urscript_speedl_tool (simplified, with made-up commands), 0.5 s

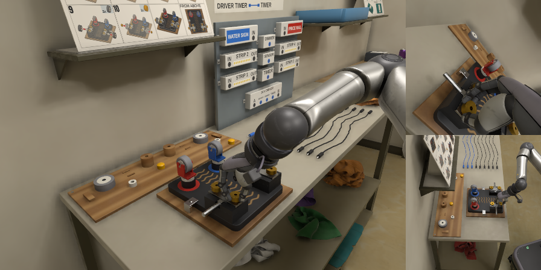R 51 350 471, 1 100 0, -69 0 73, 13, tips 7 26 103, 23 46 103, 8 57 105, -8 36 47. Base. Camera 426, -2 40 92, 100 5 0

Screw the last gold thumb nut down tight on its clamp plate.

speedl(in_tool([0.001, 0.003, 0.000, 0.00, -0.01, 0.71]), a=5)
rq_move(255)
set_thumb([0.005, 0.000, -0.001])
set_index([0.000, 0.002, 0.001])
set_middle([-0.001, -0.002, -0.002])
set_ring([0.000, 0.000, 0.000])
set_base([0.000, 0.000, 0.000])
